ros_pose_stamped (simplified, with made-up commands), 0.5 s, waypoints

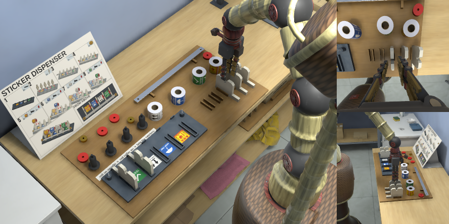R 485 -321 124, 0 -1 -100, -10 -100 1, 30. Base. Camera -102 821 1492, 38 -49 -79, -80 -60 -1
pose: {position: {x: 0.4846, y: -0.3210, z: 0.1242}, orientation: {x: 0.999, y: -0.048, z: 0.002, w: 0.005}}
gripper: {position: 0.0303}
base: {forward: 0.0000, left: 0.0000, turn_left: 0.000}

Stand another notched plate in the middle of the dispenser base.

pose: {position: {x: 0.4856, y: -0.3205, z: 0.0960}, orientation: {x: 0.999, y: -0.051, z: 0.000, w: 0.000}}
